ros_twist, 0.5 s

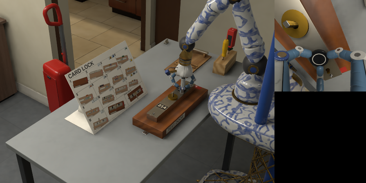R 366 102 75, 1 4 -100, 51 -86 -2, 39, tips 0 -31 133, 22 13 132, -23 13 132. Base. Camera -428 1508 1151, 50 -66 -56, -79 -61 0

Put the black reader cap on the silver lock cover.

twist: {linear: {x: -0.001, y: 0.000, z: -0.006}, angular: {x: 0.00, y: 0.00, z: 0.00}}
gripper: {position: 0.024}
thumb: {thumb_x: 0.000, thumb_y: 0.000, thumb_z: 0.000}
index: {index_x: 0.000, index_y: 0.000, index_z: 0.000}
middle: {middle_x: 0.000, middle_y: 0.000, middle_z: 0.000}
cmd_vel: {linear: {x: 0.000, y: 0.000}, angular: {z: 0.000}}
